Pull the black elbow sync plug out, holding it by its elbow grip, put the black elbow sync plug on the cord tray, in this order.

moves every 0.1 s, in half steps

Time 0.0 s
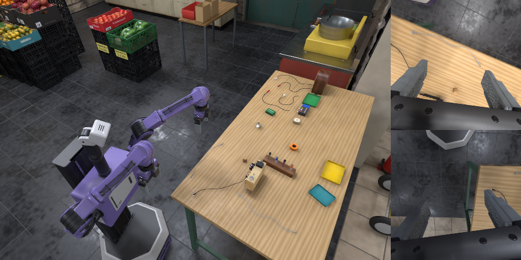C545 R439738399500600500540500592094e378716352 L497743492500600500540500592094e423715463

hold
R500496500 L500496500
R500486500e500486500 L500486500e500486500
R500472500e500470500 L500472500e500470500
R500456500e500456500 L500456500e500456500
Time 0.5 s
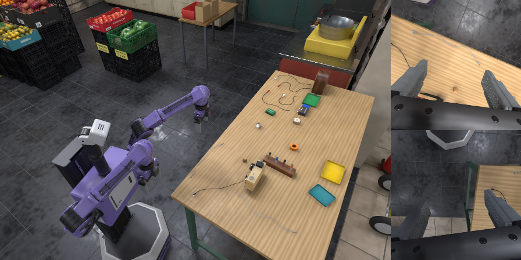C545 R439735399500600500540500592094e378714352 L498741492500600500540500592094e423713464

R498444501e498448505 L498442501e500450504
R498438501e499446507 L500438500e500448506
R500442500e500448504 L500442500e500448504
R500448500e500450500 L500450500e500450500
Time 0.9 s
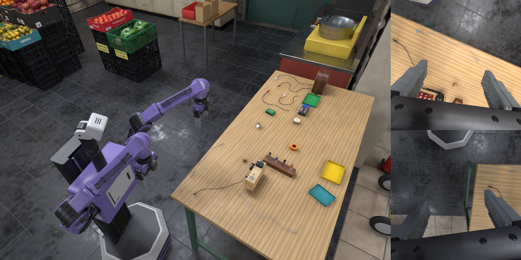C545 R439725399500600500540500592094e378705353 L497730493500600500540500592094e424704465

R502452499e500450500 L500452500e499450498
R499448498e500450500 L500448500e500450500
R500448500e500450500 L500448500e500450500
R498450501e499450498 L500450500e500450500
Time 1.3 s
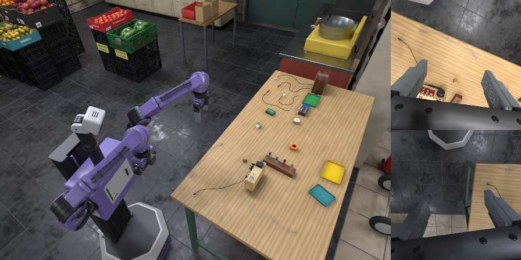C545 R439716399500600500540500592094e378696353 L497721492500600500540500592094e424695465

R500452500e500450500 L500450500e500450500
R500454500e499452498 L499452498e499450498
R500452500e500452500 L499452498e499450498
R500456500e500452496 L500456500e498452496
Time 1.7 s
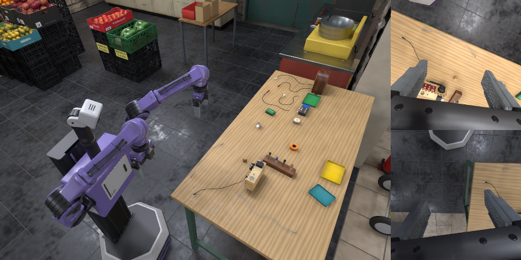C545 R439707399500600500540500592094e378687353 L497712492500600500540500592094e423686464

R500466500e503458490 L500466500e499456492
R500482500
L500494500
hold
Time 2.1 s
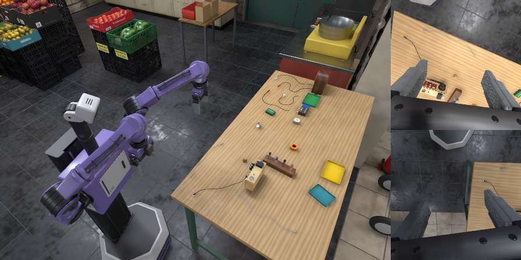C545 R439703399500600500540500592094e378681351 L497708492500600500540500592094e423680463

hold
hold
hold
hold
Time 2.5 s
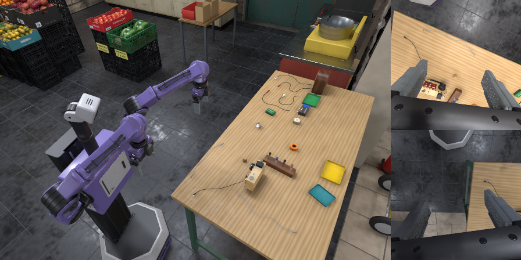C545 R439703399500600500540500592094e378681352 L497708493500600500540500592094e423680464

B500500504
B500500510
B500500519
B500500528
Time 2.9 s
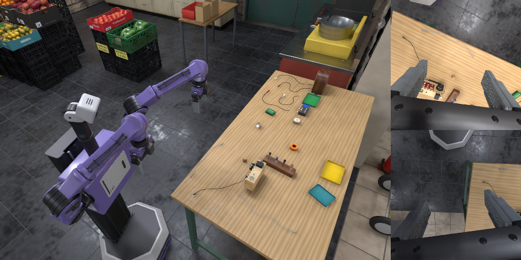C545 R440703401500600500537500593094e381681352 L496708496500600500537500593094e423680465

L499500503 B500500536
L499500503 B500500543
L499500503 B500500549
B500500556
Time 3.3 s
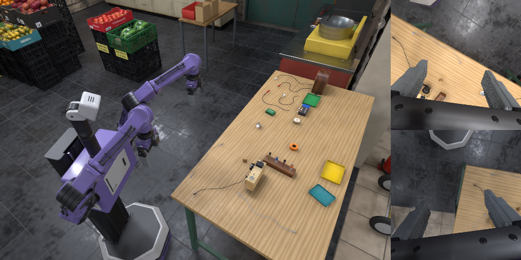C545 R444703411500600500526500597094e391681355 L488708513500600500526500597094e419680473

R499498503 L499500503 B500500562
B500500568
B500500573
L498500501 B500500577
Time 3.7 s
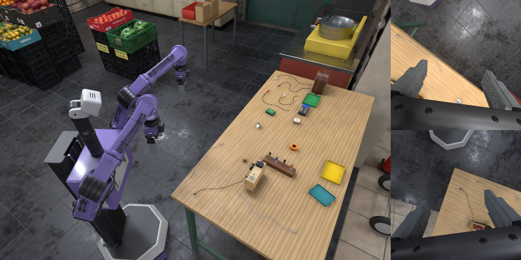C545 R448703429500600500506500600094e407681364 L471708537500600500506500600094e411680484

R500500500 B500500580
L498498501 B500500582
L498498501 B500500584
B500500585
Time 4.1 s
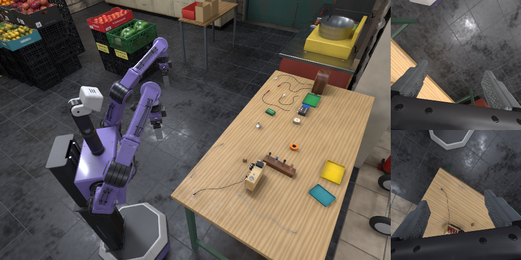C545 R448703450500600500482500598094e423681377 L444708561500600500482500598094e398680495

B500500585
B500500584
B500500583
B500500581
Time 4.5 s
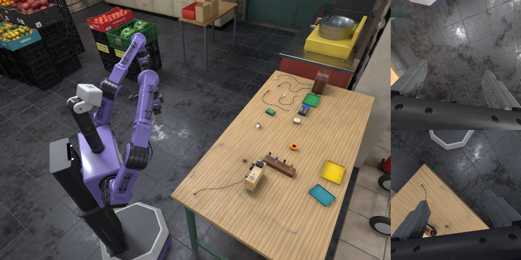C545 R442703472500600500458500591094e436681395 L411708578500600500458500591094e383680504

B500500577
B500500573
B500500568
B500500563
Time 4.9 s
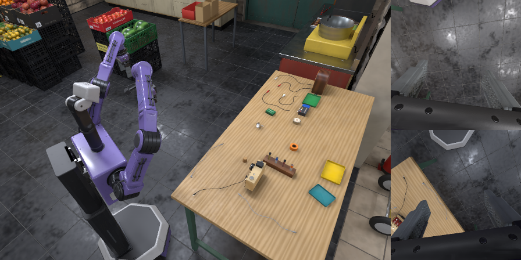C545 R432703490500600500440500580094e444681413 L379708586500600500439500580094e368680507

B500500557
B500500551
L502500499 B500500544
L504500498 B500500536
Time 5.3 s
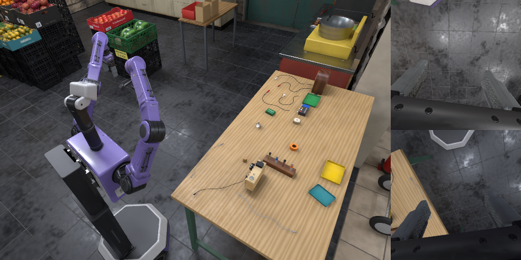C545 R424703500500600500428500569094e447681427 L356708588500600500428500569094e357680508

B500500528
B500500520
R503500497 B500500512
L502498499
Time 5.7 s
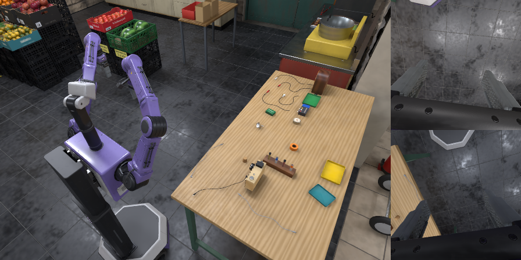C545 R419703504500600500424500565094e447681432 L346708587500600500424500565094e353680508

hold
hold
L502500499
hold
hold
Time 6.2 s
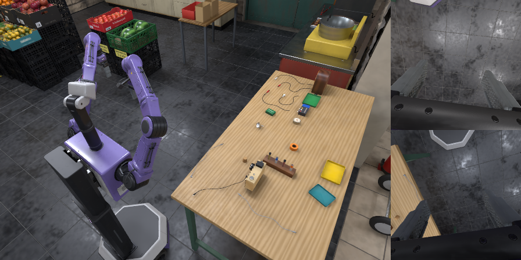C545 R420703504500600500424500565094e447681432 L347708587500600500424500564094e353680508

hold
R502500499
R512502502500504500500
R530510505501514497500
R560520510503530492500e531514496
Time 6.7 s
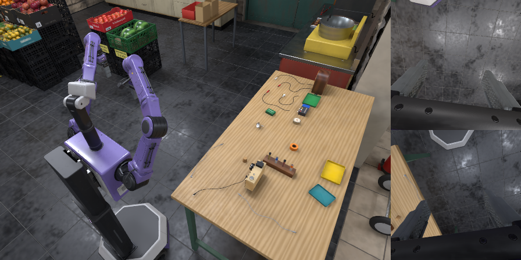C545 R422703504500600500426500567094e448682432 L347708587500600500424500564094e353680508

R593532512505546487500e547524494
R626546513507560484500e561534490
R655560510509572479500e569542485
R679574505512584476500e578552479
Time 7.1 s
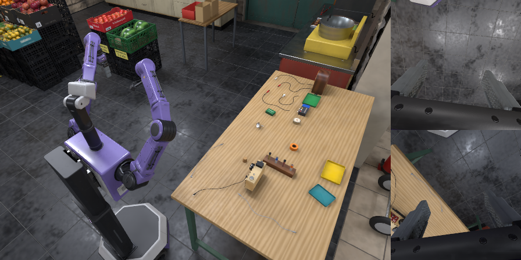C545 R442711506510600502453503588094e458687430 L347708587500600500424500564094e353680508

R696590494514596471500e586564472
R710606480517604467500e587576465
R718620463521610461500e585588455
R718628446524610458500e580596446
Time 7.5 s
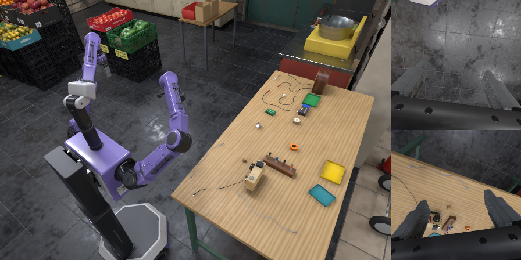C545 R479729503529596499513497599094e474700424 L347708587500600500424500564094e353680508

R710634428528610452500e571602436
R694636410531606449500e561604428
R674634392535602443500e548604422
R653626382536594440500e534600415
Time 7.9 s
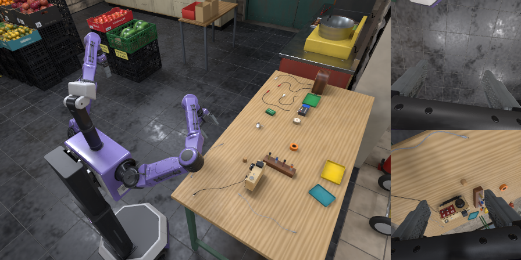C545 R514753488553584487567468567094e485719412 L347708587500600500424500564094e353680508

R629614376538584439500e520592412
R605600375540572438500e508584413
R580586379538562439500e498572415
R559570385537550442500e489562420
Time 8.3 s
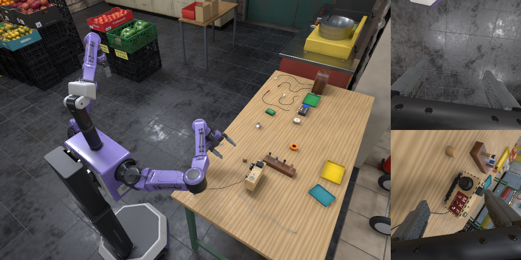C545 R533771468570567476571435526094e487734396 L347708587500600500424500564094e353680508

R543554398533540448500e485550426
R529542413529532456500
R518530428524524464500
R510522444518516471500
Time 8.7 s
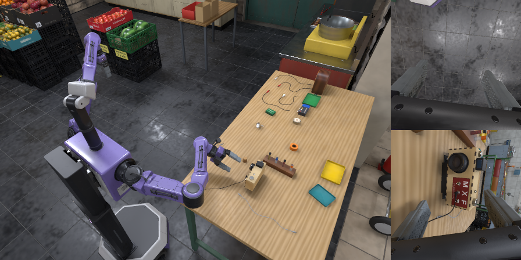C545 R541781449582547468548412492094e484742384 L347708587500600500424500564094e353680508

R505512464513510479500
R502506480
R501502493503502497500
hold
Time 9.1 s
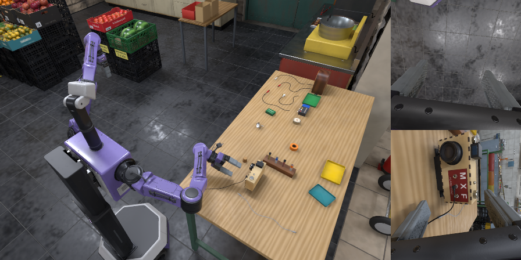C545 R541783444585542467539409485094e482743380 L347708587500600500424500564094e353680508

hold
hold
hold
R511506495495500489460
R522514491494500479460
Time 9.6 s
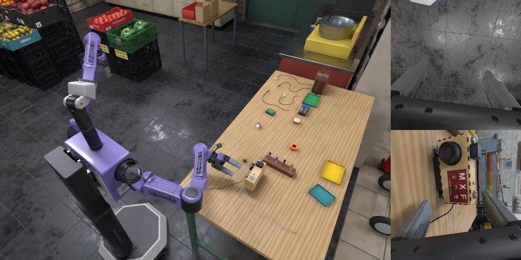C545 R542783444585540467538408486086e483743381 L347708587500600500424500564094e353680507

R538524487489500468460
R545528484488500464465
R547530483485500463500
R545528484486498465500
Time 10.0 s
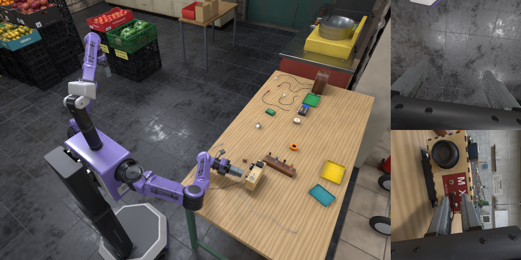C545 R550788440592516464515401494020e484745384 L347708587500600500424500564094e353680507

R540520486489498472500
R534512488492498481500
R521506494
R509502496
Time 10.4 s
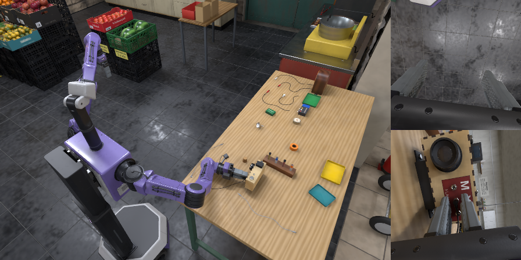C545 R556790438593504464504400499020e485747387 L347708587500600500424500564094e353680507

hold
hold
R500500500500500500480
R500500500
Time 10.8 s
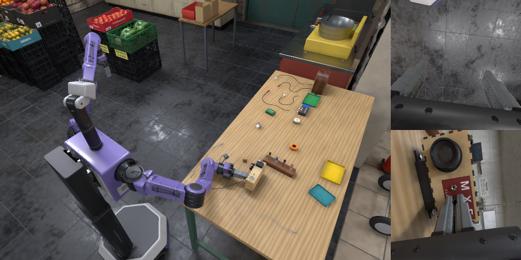C545 R556790438593504465504400499007e485747387 L347708587500600500424500564094e353680507

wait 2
R496500502
R493500505
R486500508
R481500512
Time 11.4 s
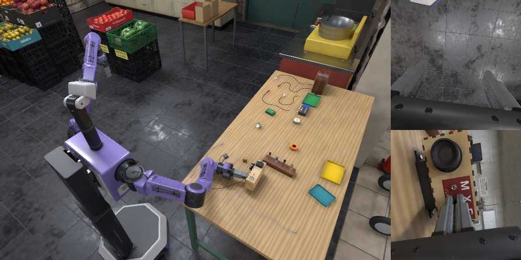C545 R555790439593504465504400499006e485747388 L347708587500600500424500564094e353680507

R476500516e502504504
R476500516
R481500512
hold
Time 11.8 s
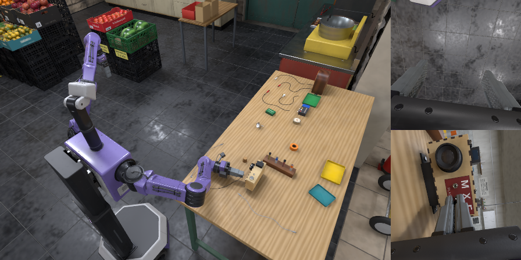C545 R551790442593504465504400499006e486747389 L347708587500600500424500565094e353680508

R495500504
hold
hold
hold
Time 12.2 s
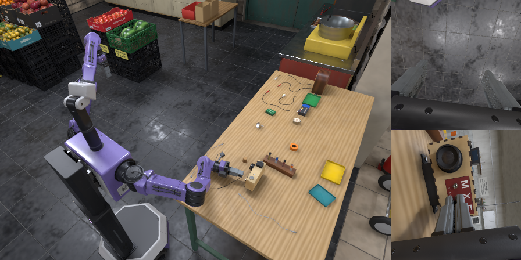C545 R551790442593504465504400499006e486747390 L347708587500600500424500564094e353680508

hold
R486486503501498502500
R473468509502494506500
R461442510502490510500
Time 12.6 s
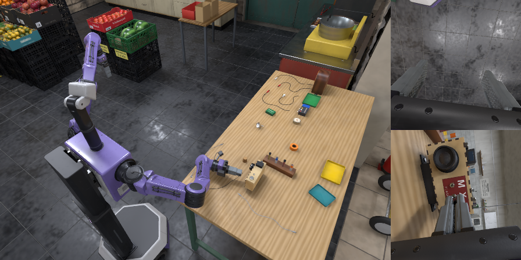C545 R548787443594507467507400498006e486746388 L347708587500600500424500564094e353680508

R453420506503488512500
R450404503501486513500
R450394499503486512500
R454392497502486514500
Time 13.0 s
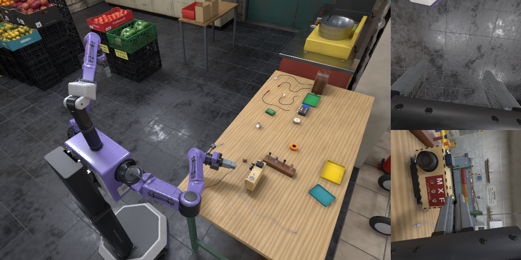C545 R539770444596515475515401498006e481745377 L347708587500600500424500564094e353680508

R455390495502486514500
R457390494502486514500
R457390494502486514500
R458390491502486514500
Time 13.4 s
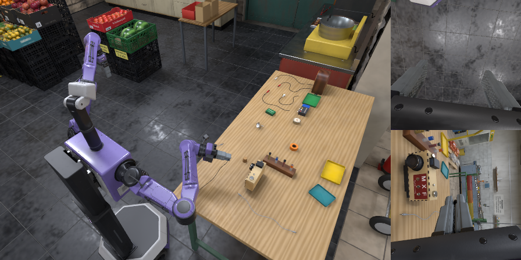C545 R531751443596525484525403498006e475745369 L347708587500600500424500564094e353680508

R458390491502484514500
R459390491503484514500
R459390491503484514500
R459390491502486514500
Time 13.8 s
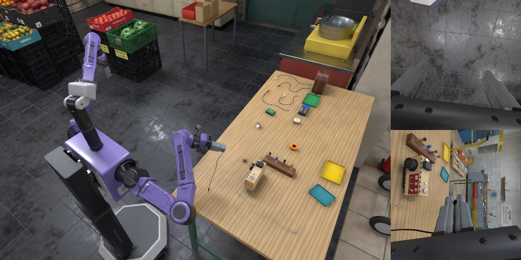C545 R523731441594534495534406500006e474745367 L347708587500600500424500564094e353680508

R460392492502486514500
R463398494502486514500
R469412493503488512500
R481444495501492508500
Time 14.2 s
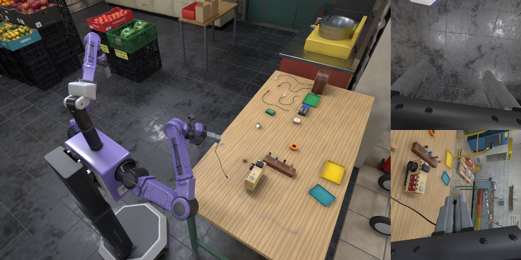C545 R517713440591541503541409501006e476739370 L347708587500600500424500564094e353680508

R490474497
hold
hold
hold
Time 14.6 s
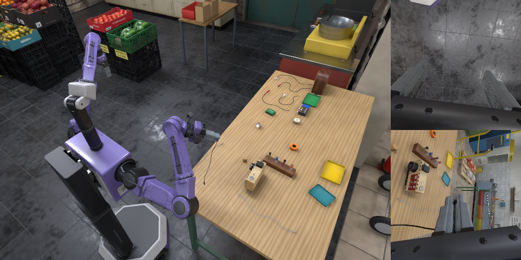C545 R516712440590542504542409502006e476737371 L347708587500600500424500564094e353680508

hold
R500500500 B501500500
B506500499
B513500497
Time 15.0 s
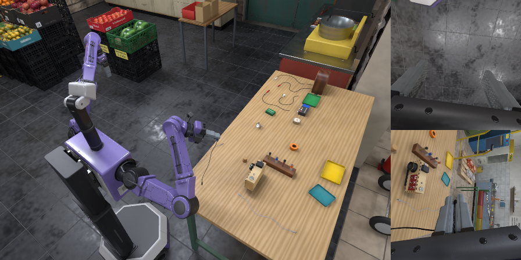C545 R517711440591542503542409502006e477737371 L348708587500600500424500565094e353680508

B522500496
B530500494
B538500492
B544500490
